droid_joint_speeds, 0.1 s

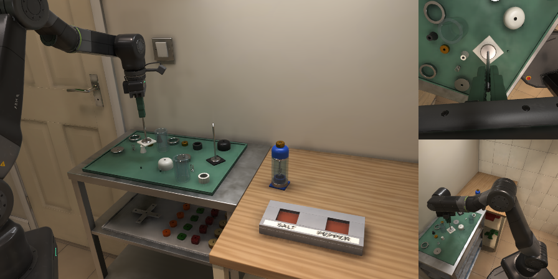R joints -48 43 64 0 73 64, 500 391 189, 0 -1 -100, -28 -96 1, 5. Torso joints 475. Base. Camera 312 -745 603, 32 85 -43, 92 -38 -7

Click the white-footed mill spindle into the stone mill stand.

[0.00, -0.03, -0.03, 0.00, 0.06, 0.00, 1.00, 0.000, 0.000, 0.000, 0.00]
